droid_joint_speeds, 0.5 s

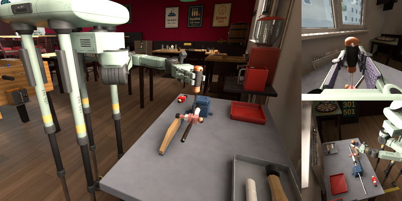R joints -117 92 88 144 2 22 86, 593 19 1018, 66 -75 -4, -75 -66 0, 32. Torso joints 593. Base. Camera 700 -638 1177, -39 85 -36, 91 41 -1

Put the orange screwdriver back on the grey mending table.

[0.13, 0.19, -0.20, -0.22, -0.06, 0.32, -0.15, 1.00, 0.000, 0.000, 0.000, 0.000]
